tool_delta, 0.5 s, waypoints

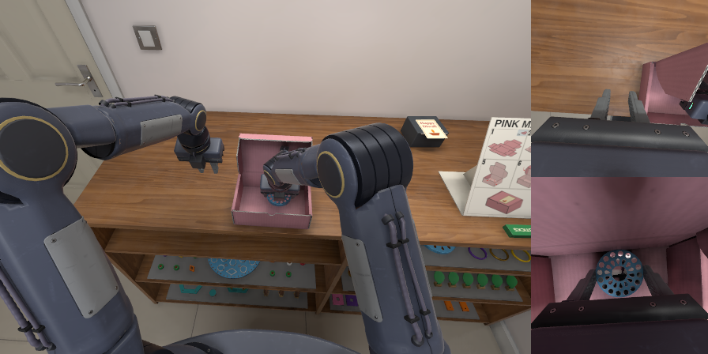R 45 658 519, 3 93 37, 100 0 -7, 77. L -161 525 506, 2 97 26, 100 0 -7, 30. Base. Camera 684, 0 74 67, 100 0 0

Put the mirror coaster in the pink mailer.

R501501504501500500517 L500500500500500500500 B500500500
